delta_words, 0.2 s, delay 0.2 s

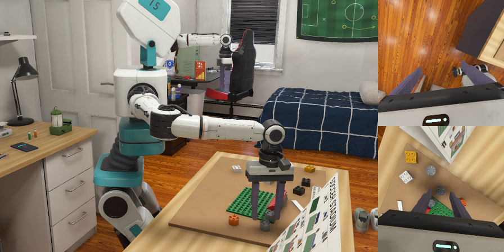R 237 549 954, 0 100 0, -100 0 -7, 58. L 198 343 1941, 0 100 0, 10 0 -99, 128. Base. Camera 610, 0 28 96, 100 -1 0

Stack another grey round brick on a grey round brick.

R right 1 down 6 ccw 1 B500500500
